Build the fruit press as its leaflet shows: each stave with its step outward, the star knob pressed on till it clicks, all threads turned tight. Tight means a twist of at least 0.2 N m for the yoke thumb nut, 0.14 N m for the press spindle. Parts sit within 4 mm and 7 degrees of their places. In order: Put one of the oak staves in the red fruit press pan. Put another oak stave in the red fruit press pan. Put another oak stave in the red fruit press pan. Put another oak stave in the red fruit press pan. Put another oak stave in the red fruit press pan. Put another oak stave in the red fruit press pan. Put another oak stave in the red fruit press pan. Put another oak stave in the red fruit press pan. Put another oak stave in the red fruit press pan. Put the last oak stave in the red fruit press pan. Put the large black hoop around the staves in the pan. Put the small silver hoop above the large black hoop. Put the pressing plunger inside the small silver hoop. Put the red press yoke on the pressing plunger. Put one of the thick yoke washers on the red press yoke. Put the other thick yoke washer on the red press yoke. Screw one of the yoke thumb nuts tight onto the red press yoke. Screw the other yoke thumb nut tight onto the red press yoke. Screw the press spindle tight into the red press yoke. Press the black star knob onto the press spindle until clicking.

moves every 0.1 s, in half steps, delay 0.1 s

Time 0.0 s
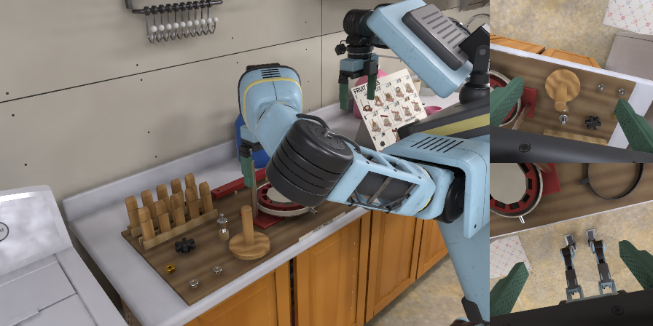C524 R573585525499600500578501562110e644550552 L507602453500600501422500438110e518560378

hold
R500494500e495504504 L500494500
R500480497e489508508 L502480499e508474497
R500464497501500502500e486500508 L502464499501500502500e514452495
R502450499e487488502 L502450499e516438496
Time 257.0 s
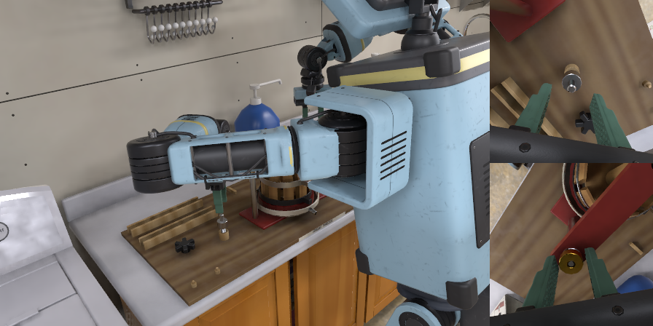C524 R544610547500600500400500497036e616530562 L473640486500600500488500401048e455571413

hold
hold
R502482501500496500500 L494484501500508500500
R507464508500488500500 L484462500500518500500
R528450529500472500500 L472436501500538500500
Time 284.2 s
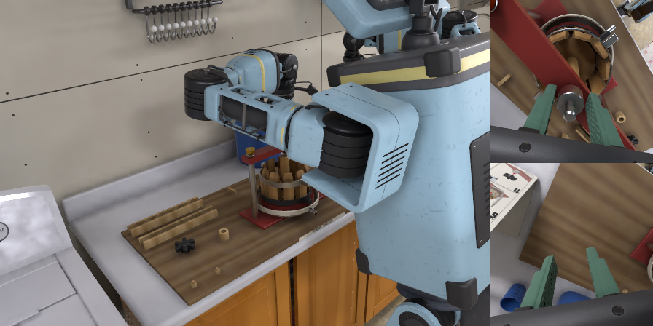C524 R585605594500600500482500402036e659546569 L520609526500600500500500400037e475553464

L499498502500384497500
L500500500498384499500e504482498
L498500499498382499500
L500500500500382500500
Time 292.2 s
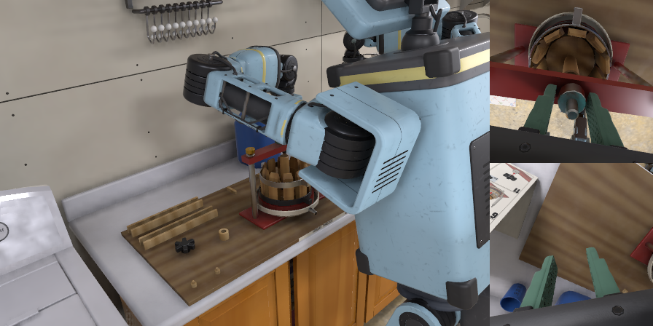C524 R585605594500600500482500402036e659546569 L520610526500600500567500574037e477545463

L500500500498384499500e508476499
L500500500500382500500
L500500500500382500500
L501500498498390499500
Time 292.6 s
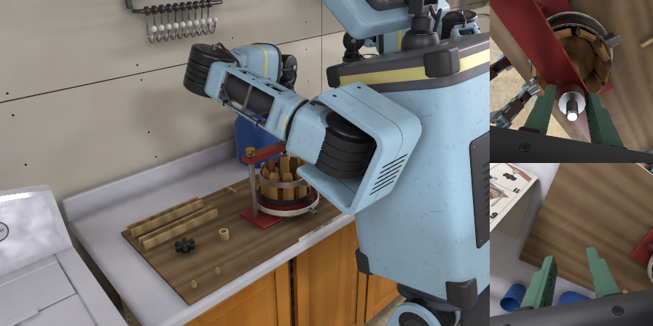C524 R585605594500600500482500402036e659546569 L520610526500600501486499599037e478540463

L500498500498432499500
L499500502500476500500
hold
hold
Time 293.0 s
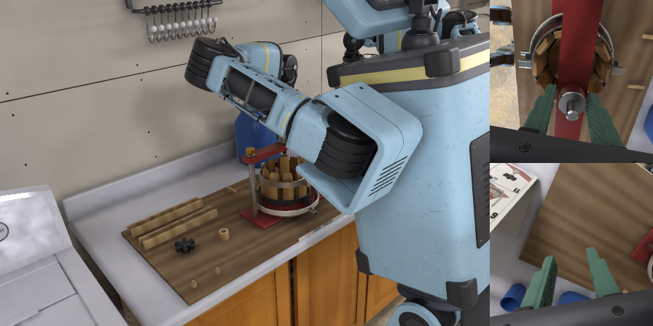C524 R585605594500600500482500402036e659546569 L520610526500600500447500585037e479539463

L501500498500550500490
L501500498500598500500
L501502498500616500500
L501502498502618501500e493516499
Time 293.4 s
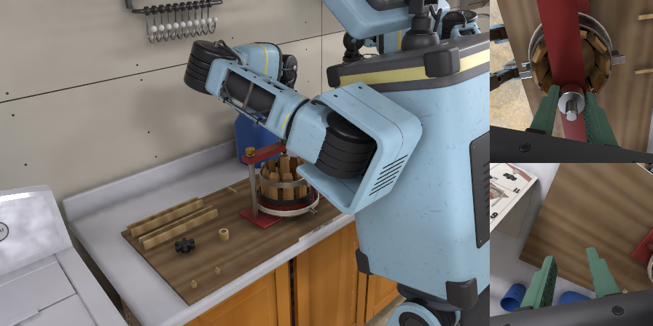C524 R585605594500600500482500402036e659546569 L520610526501600500490500600029e477542463

L501502498500618503500
L501500498500618503500
L501500498502618501500
L501500498502618501500
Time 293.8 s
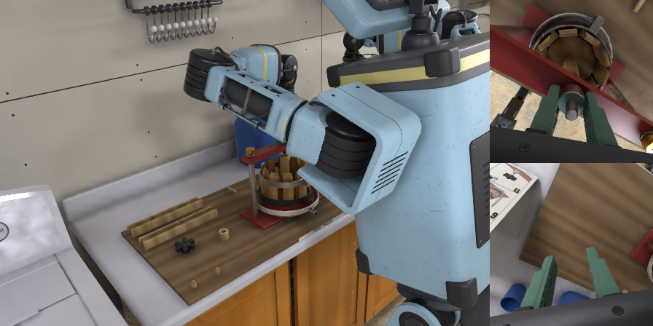C524 R585605594500600500482500402036e659546569 L520610526500600500570500571029e476546464

L501500498500618500500
L501500498500618500500
L501502498502618501500
L501502498502618501500e497510500
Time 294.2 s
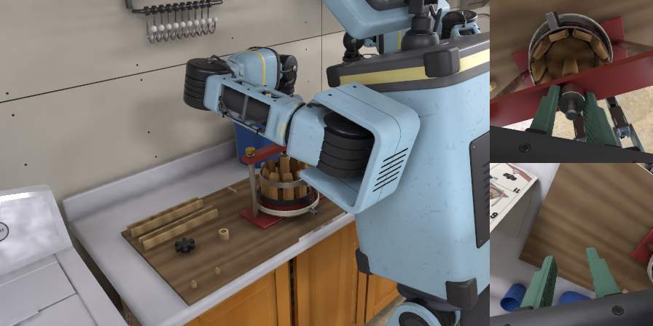C524 R585605594500600500482500402036e659546569 L520610526500600500600500491029e475550464

L501502498500618500500
L501500498499618502500
L501500498500618503500
L501500498502618501500
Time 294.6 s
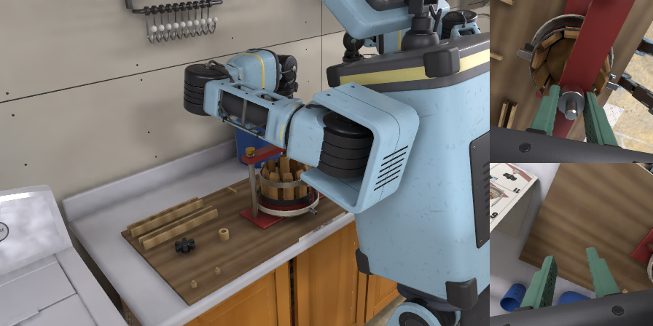C524 R585605594500600500482500402036e659546569 L520610526500600500565500424029e475552464

L501500498502616501500
L501500498502616501500
L501500498502618501500e500506500
L501500498500618503500
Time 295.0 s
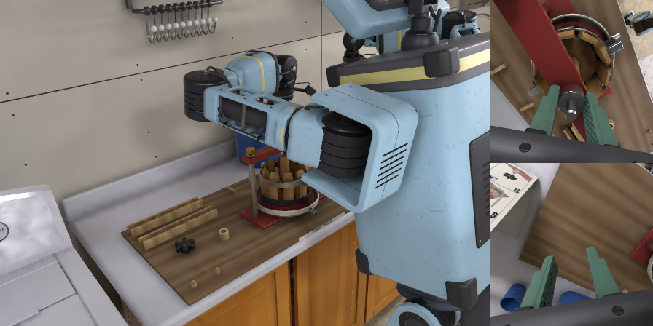C524 R585605594500600500482500402036e659546569 L520610526501600501474501404029e474556464

L501500498500618503500
L501500498500618500500
L501500498500618500500
L499500502500454500500
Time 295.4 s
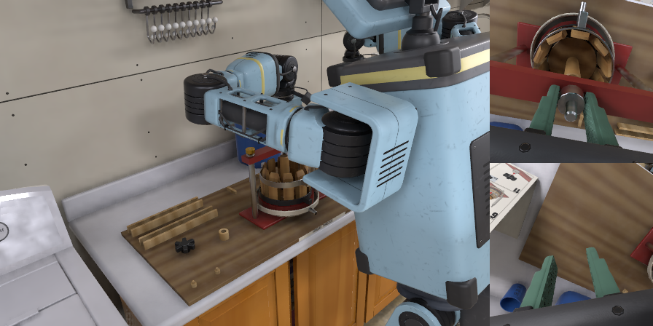C524 R585605594500600500482500402036e659546569 L520611526501600500409501459030e474558464

hold
L499500502500426500500
hold
hold
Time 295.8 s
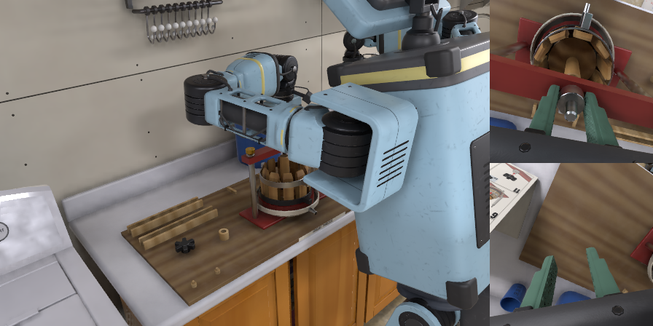C524 R585605594500600500482500402036e659546569 L520611526500600500426500433030e474557465

L500500500500500500490
L500500500500500500490
L500500500500500500490
hold
L500500500500506500500
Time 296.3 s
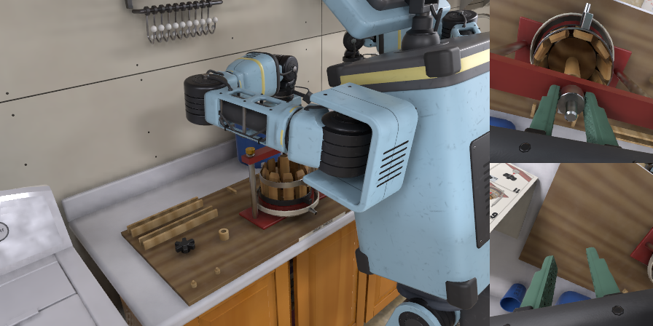C524 R585605594500600500482500402036e659546569 L520611526500600500426500433030e474557465

L500500500500516500500
L500500500500524500500
L500500500500526500500
L500500500500520500500
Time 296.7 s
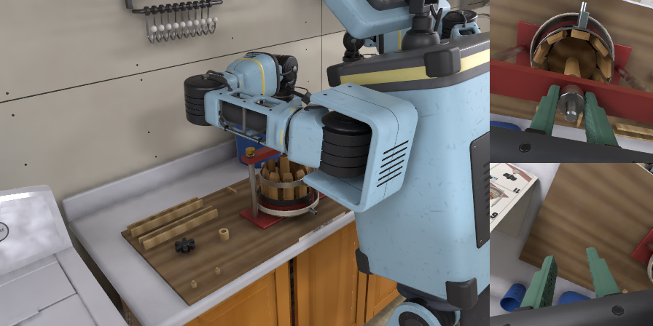C524 R585605594500600500482500402036e659546569 L520611526500600500418500443029e474558465

L500500500500510500500
hold
hold
L500500500500512500500
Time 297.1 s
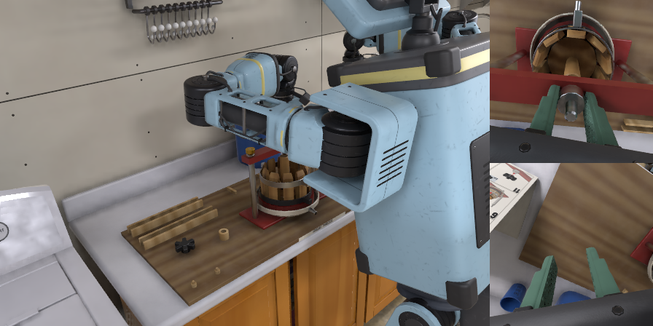C524 R585605594500600500482500402036e659546569 L520611526500600500415500448029e474558465

L500500500500520500500
L500500500500516500500
hold
hold
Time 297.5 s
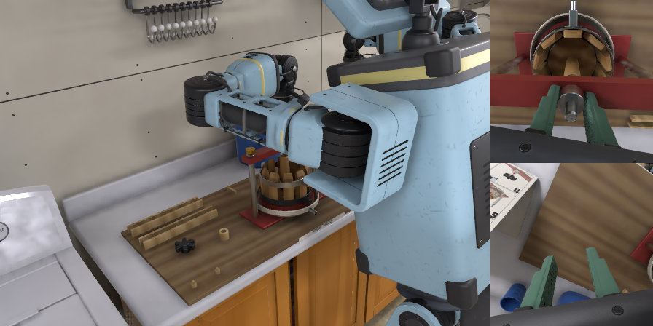C524 R585605594500600500482500402036e659546569 L520611526500600500410500455029e474558465

L500500500500502500511
hold
hold
hold
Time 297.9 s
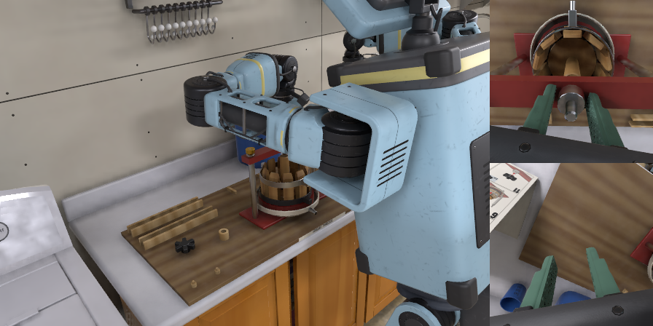C524 R585605594500600500482500402036e659546569 L520611526500600500410500456041e474558465

hold
hold
L498480499500496500500
L492458497500490500535e499470492
L471432488502482501500
